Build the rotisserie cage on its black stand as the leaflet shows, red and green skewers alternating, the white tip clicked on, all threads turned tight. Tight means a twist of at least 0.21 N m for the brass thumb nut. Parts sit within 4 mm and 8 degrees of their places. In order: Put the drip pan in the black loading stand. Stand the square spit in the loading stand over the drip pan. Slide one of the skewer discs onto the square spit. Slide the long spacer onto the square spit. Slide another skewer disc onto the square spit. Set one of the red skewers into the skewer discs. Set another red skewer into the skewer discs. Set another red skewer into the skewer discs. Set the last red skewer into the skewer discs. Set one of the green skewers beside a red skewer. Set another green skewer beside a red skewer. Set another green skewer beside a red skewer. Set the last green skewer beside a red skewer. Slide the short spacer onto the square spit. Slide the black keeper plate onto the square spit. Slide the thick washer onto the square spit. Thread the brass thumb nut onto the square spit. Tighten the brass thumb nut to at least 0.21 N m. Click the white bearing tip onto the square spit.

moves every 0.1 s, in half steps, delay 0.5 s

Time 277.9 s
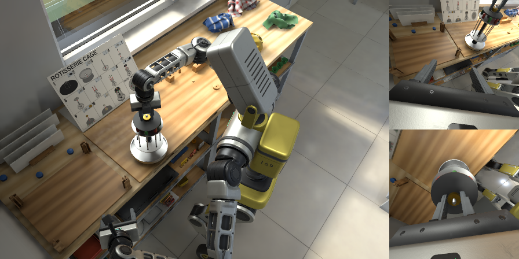C555 R468757444500600500600500502029e517709496 L454758344478557579596500527080e533754299

R498500500500538500500
R498500500500536500500
R498500500500536500500
R498500500500536500500
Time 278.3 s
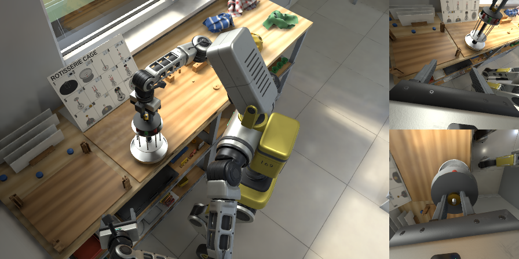C555 R468757444500600500581500441029e518708495 L454758344478557579596500527080e533754299

R500500500500492500500
hold
hold
hold
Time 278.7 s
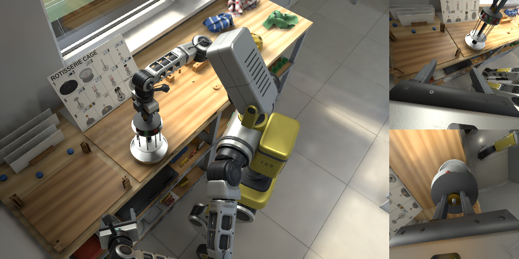C555 R468757444500600500562500422029e518707495 L454758344478557579596500527080e533754299

hold
R500500500500512500500
R500500500500522500500
R500500500500516500500
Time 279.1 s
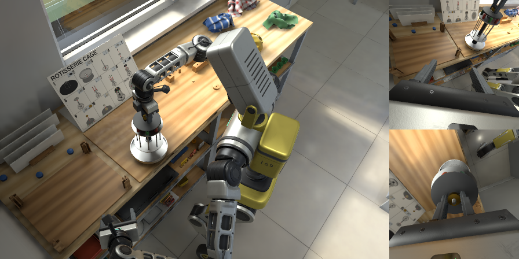C555 R468757444500600500562500421029e518707495 L454758344478557579596500527080e533754299

hold
hold
R498500500500512500500
R498500500500522500500
R498500500500518500500
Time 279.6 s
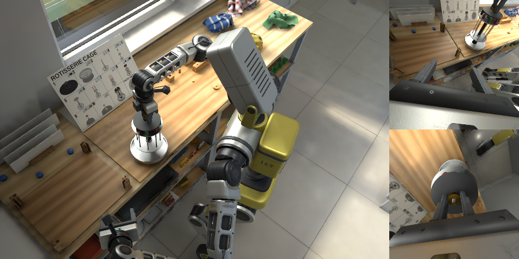C555 R468757444500600500554500416029e518707495 L454758344478557579596500527080e533754299

hold
hold
R500500500500512500500
R500500500500524500500
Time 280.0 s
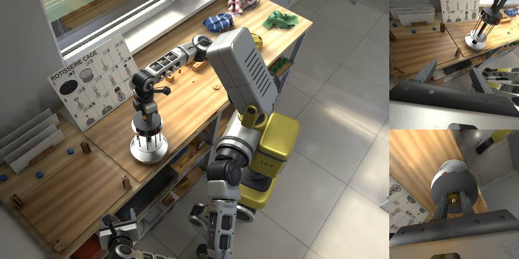C555 R468757444500600500550500413029e518707495 L454758344478557579596500527080e533754299

R500500500500528500500
R500500500500524500500
R500500500500514500500
hold
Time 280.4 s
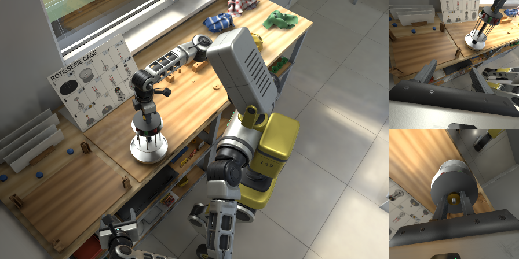C555 R468757444500600500545500411029e518707495 L454758344478557579596500527080e533754299

hold
hold
R500500500500510500500
R500500500500522500500
